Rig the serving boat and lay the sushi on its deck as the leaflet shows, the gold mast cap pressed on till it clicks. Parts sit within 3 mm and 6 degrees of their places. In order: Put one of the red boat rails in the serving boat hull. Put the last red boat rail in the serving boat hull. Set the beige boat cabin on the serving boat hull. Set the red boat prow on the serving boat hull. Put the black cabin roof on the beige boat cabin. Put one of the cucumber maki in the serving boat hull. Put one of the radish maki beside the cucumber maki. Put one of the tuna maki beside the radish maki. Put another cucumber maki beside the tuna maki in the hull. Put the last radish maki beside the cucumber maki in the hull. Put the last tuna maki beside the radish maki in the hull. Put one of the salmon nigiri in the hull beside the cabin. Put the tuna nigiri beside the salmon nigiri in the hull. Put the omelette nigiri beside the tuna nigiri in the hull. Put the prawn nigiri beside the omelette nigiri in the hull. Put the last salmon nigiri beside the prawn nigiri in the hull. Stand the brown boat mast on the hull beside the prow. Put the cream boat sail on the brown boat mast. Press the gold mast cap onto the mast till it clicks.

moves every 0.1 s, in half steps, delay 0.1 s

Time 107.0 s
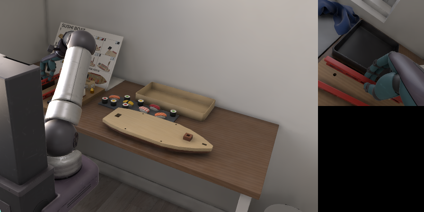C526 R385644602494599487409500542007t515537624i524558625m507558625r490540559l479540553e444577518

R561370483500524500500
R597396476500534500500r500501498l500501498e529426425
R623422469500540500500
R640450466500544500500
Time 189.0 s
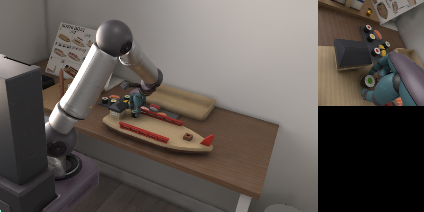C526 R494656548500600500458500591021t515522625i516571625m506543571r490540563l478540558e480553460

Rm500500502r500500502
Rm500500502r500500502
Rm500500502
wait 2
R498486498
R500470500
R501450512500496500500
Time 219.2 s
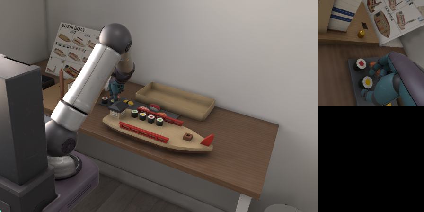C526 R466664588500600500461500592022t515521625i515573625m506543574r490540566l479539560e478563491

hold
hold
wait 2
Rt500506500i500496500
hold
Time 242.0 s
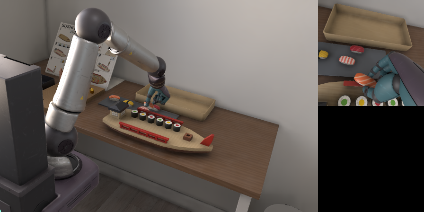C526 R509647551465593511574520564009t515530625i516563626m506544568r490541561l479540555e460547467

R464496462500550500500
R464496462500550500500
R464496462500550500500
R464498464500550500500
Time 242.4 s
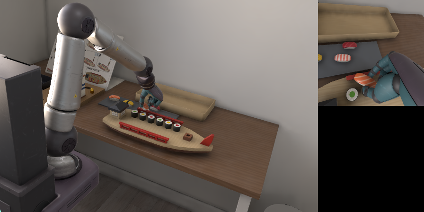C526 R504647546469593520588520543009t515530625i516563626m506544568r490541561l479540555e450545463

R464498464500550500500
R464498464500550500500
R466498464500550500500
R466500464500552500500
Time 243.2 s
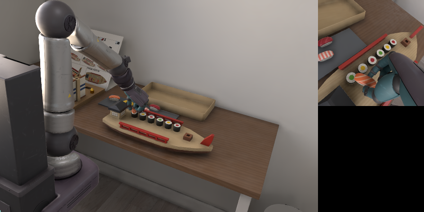C526 R493647536484593532598520492009t515530625i516563626m506544568r490541561l479540555e442543454

R469516469500548500500
R473522475502540500500
R479528479500528500500
R487524485500516500500
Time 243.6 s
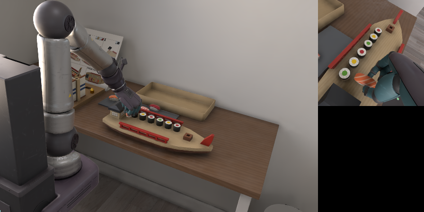C526 R489649532492593536593520468009t515530625i516563626m506544568r490541561l479540555e442543454

hold
Rt502504499
hold
hold
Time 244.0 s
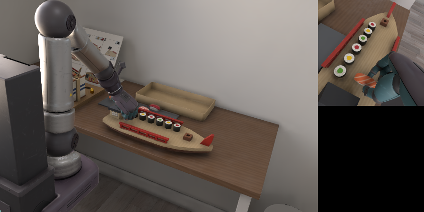C526 R488652531494593536591520464009t515530625i516563626m506544568r490541561l479540555e442544455

hold
hold
R502500498
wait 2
R502500498t499504499
hold
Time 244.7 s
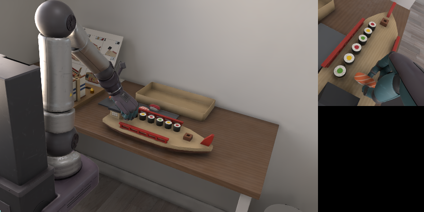C526 R488652531494593536591520464009t516530625i516563626m506544568r490541561l479540555e442544455

hold
R500512498
R500524498502498500500
R500530496
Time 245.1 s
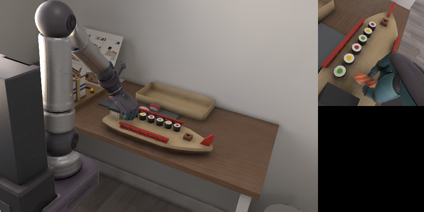C526 R488653531494593536591520464009t515530624i516563626m506544568r490541561l479540555e442544456

R500528496
R502518498500498500500
R500508498
hold
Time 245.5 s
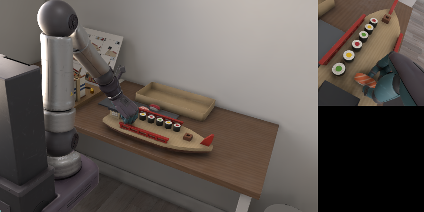C526 R488657531494593536592520465009t515530624i516563626m506544568r490541561l479540555e443544459

hold
Rt500502499i500498499
Rt499500500i499500500
Rt500498500i500502500
Rt500496500i500504500
Rt500494500i500507500m500500502r500500501l500500501
Rr500500502l500499502
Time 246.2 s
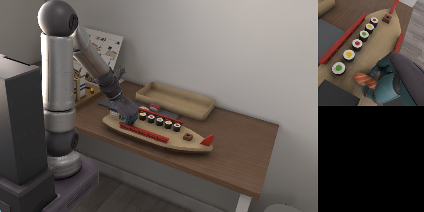C526 R488657530494593536592520465013t515526624i516566626m506544568r490541561l479540555e443544459

Rt500498500i499503500m500500502r500499503l500499503
Rm500500502r500499503
Rm500500502r500500502
Rm500500502r500500502l501500502
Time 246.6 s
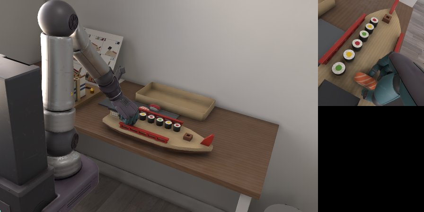C526 R488657530494593536592520465018t515523624i515570626m507544572r490540565l479539559e443544459

Rm500500502
hold
Ri500501499m500500502
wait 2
R502486498
R502472498i500499501
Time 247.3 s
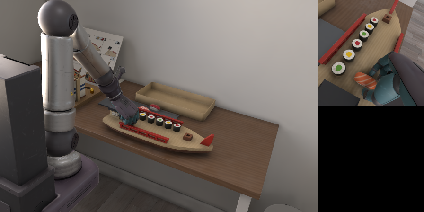C526 R488657530494593536592520465019t515523624i515570625m507544574r490540566l479539560e443544458

R502460500
R500458500
R500468500
R500480498
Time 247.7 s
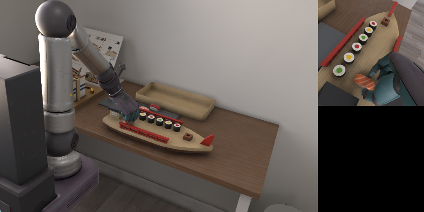C526 R488652530494593536592520465018t515523624i515570626m507544574r490540566l479539560e442543454

hold
hold
hold
hold
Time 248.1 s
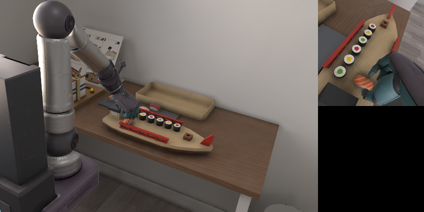C526 R488650530494593536592520465018t515523624i515570626m507544574r490540566l479539560e442543453

R504482506498502500500t500489500i500512500
R509466518496502500500t500484500i500516500
R524454549490504498500
R541454578484504497500
R555464607480506497500
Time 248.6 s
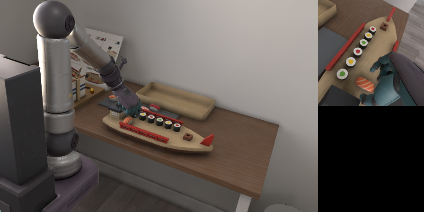C526 R490645534495594534591518464040t515509624i515585626m507544574r490540566l479539560e443544457

R563476623478506497500
R566488631476506497500
R568496633476506497500
R568504635476506497500
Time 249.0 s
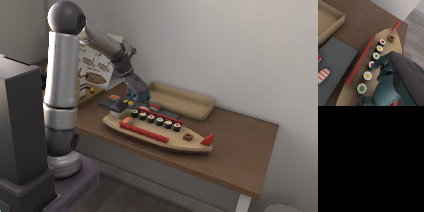C526 R499642552497598522590512459042t515508624i515585626m507544574r490540566l479539560e448549480

R568512633476506497500
R566526631478506497500
R565542625478506497500
R553566606482506497500
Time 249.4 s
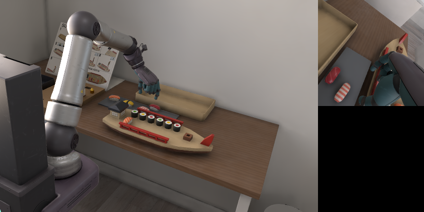C526 R510644573499600508589505455042t515508624i515585626m507544574r490540566l479539560e454563504

R542584584486504497500
R528586551
R517572527
R508546510500500500500
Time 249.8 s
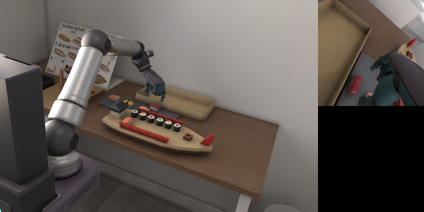C526 R516656585500600500588500452042t515508624i515585626m507544574r490540566l479539560e458579518

R502524502500500500500
hold
hold
hold
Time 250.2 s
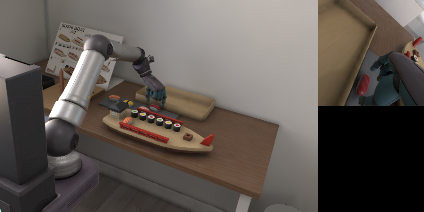C526 R516661586500600500588500452042t515508624i515585626m507544574r490540566l479539560e459580519

hold
R502512498
R502526498
R502534496
R500534496
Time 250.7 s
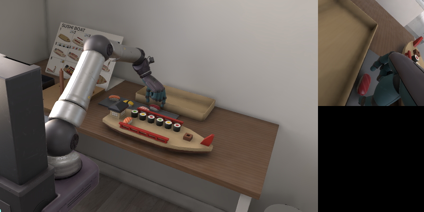C526 R517663586500600500588500452042t515508624i515585626m507544574r490540566l479539560e459582520

R500522498
hold
hold
hold
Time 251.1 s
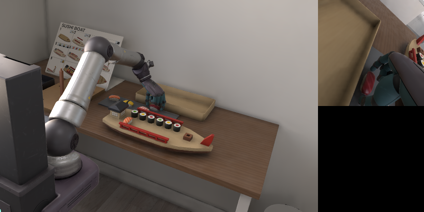C526 R517667586500600500588500452042t515508624i515585626m507544574r490540566l479539560e459583521

hold
Rt500506500i500496500
hold
Rt500506500
Rt500504500i500496500
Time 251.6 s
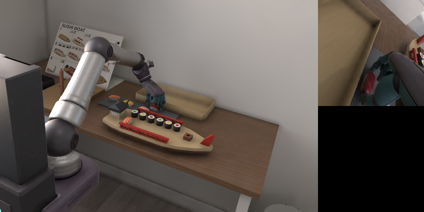C526 R517667586500600500588500452035t515513624i515582626m507544574r490540566l479539560e459583521

Rt500503500i500496500
Rt500503500i500495500
Ri500497500m500500499l500500499
Rt501503500m500500497r500501498l500500498
R502490496t501505499i501496499r500500497l500500497e508498496
R502476492m500500497r500500497
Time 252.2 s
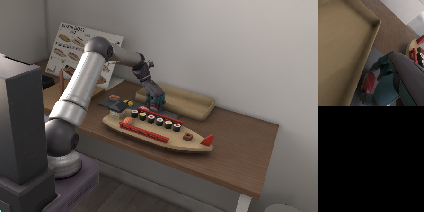C526 R517667586500600500588500452032t515514624i515580626m507544572r490540564l479539558e459583521

R511464474500502500500i500495499m500500497r500500497l500501498
R524462449r500501498l500501498
R533472433t500504500m500500498
R533488435r500501499
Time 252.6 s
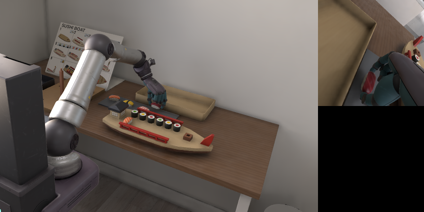C526 R519662581500600500588500452031t515515624i515579625m507544569r490541561l478540555e460577516

R524500451
R513504471
hold
hold
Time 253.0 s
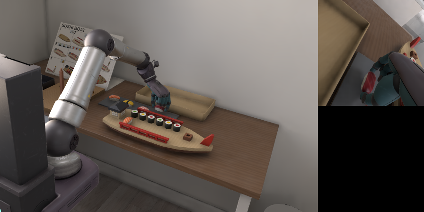C526 R522662575500600500588500452030t515516624i515578625m507544568r490541561l478540555e461574513

hold
Rt500505500i501496500
hold
R502506498
R502520496500498500500
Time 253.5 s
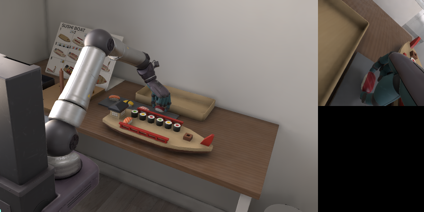C526 R522662575500600500587500452029t515516624i515578625m507544568r490541561l478540555e461574513

R502530496
R502530494
R500522496
hold
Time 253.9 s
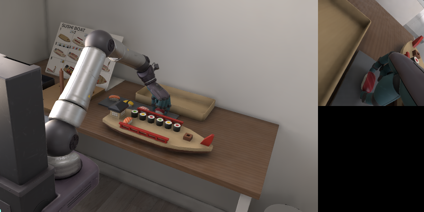C526 R523666575500600500588500452029t515517624i515578625m507544568r490541561l478540555e461575514

hold
hold
Rt499502500
Rt500501500i500499500
Rt500499500i500501500
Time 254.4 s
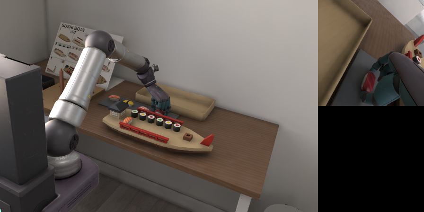C526 R523667574500600500588500452030t515516625i515579625m507544568r490541561l478540555e461576515

Rt500497500i500503500
Rt500495500i500505500
Rt500494500i500506500m500500503r500500502l500500502
Ri500503500m500500504r500499503l501499503
Rm500500504
Rm500500503r500499503l501499503
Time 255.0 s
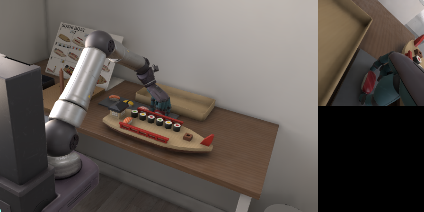C526 R523668574500600500588500452038t515511625i515584625m507544572r490541563l479540557e461576515

Rr500500502
Rr500500502
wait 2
R500486498
R500472498
R500460498
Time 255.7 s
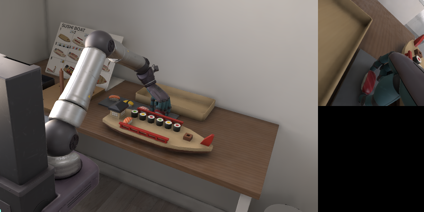C526 R523667574500600500588500452039t515510624i515584625m507544574r490540566l479539560e461575514

R500458498
R502468498
hold
hold
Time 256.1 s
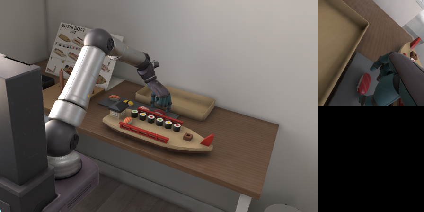C526 R523661574500600500588500452039t515510624i515584625m507544574r490540566l479539560e460573513

R500496498
hold
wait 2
R500494498502498500500t500505500i500494500
R500490498502496500500t500511500i500488500
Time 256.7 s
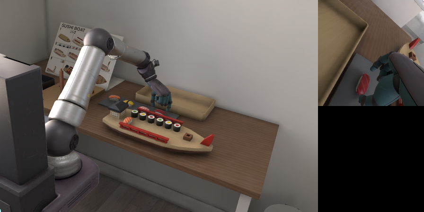C526 R523661574500600500588500452039t515510624i515584625m507544574r490540566l479539560e460573513

R500488498502492500500t500501500i500499500
R500492498500486502500t500504500i500496500m500500499r500500498l500500499
R502494498502474502500t500502500i500496500m500500501r499500500l500501500
R502496498502464504500i500495500r500500501l500500501
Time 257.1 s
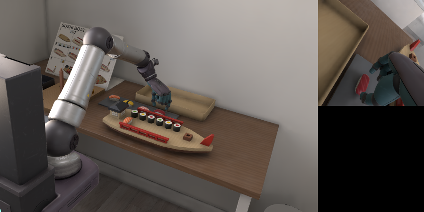C526 R522659575500600500590501457030t515515625i515577625m507544573r490540565l479539559e460571511

R502494498502456506500t500504500i500496500r500500501l500500501
R500496496502452506500i500497500m499500500l501500500
R502496498502450506500t500504499i500496499m500500497r500500497l500500498
R500496498502450506500t500502500i500498500m500500499r500500499l500500499e520472459
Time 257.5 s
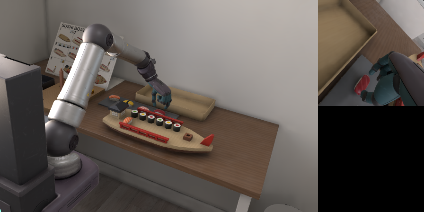C526 R523659575496600501597504478023t515520625i515572625m506544574r490540566l479539560e461566506

R502494498502450506500i500501500m500500501r500500501
R502496498502450506500l500500501
R502494498502450506500m500500501r500500501
R500496498500450508500
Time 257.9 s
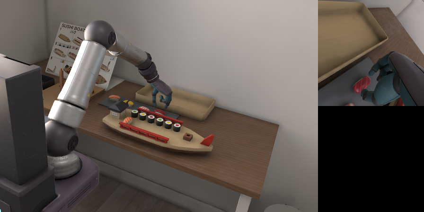C526 R523659575493600500600507505021t515521625i516572625m506544574r490540566l478539559e464563500

R500494498500450508500
R500496500500450506500
R502494500500450506500
R500496500498450506500
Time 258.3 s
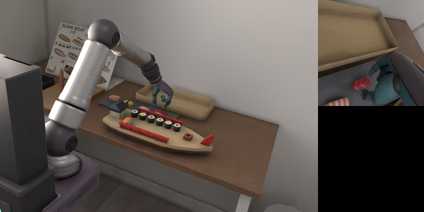C526 R523658575490599497594511531021t515521625i516572625m506544574r490540566l478539560e469561494

R502496500498450506500
R500496498498450506500
R500494500498450506500
R500494498498450506500
